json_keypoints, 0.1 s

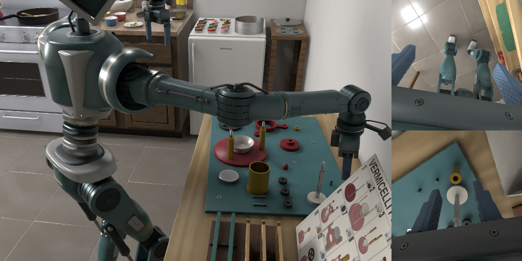R 389 -704 1001, 4 -9 -100, -90 -44 1, 44. L 409 153 1175, -1 0 -100, 0 -100 0, 110. Base. Camera -459 -1047 1608, 57 65 -50, 74 -67 -1
{"right": {"points": [384.9, -693.3, 1120.0, 418.3, -689.7, 1000.4, 360.6, -718.3, 1000.8]}, "left": {"points": [409.9, 152.8, 1294.9, 409.2, 88.3, 1174.7, 409.1, 218.3, 1175.1]}, "base": [0.0, 0.0, 0.000]}

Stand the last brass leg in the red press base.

{"right": {"points": [386.3, -697.6, 1093.9, 420.2, -694.9, 974.4, 362.8, -724.1, 974.8]}, "left": {"points": [409.8, 152.8, 1295.1, 408.9, 88.2, 1174.9, 408.8, 218.2, 1175.3]}, "base": [-0.1, 0.1, 0.000]}
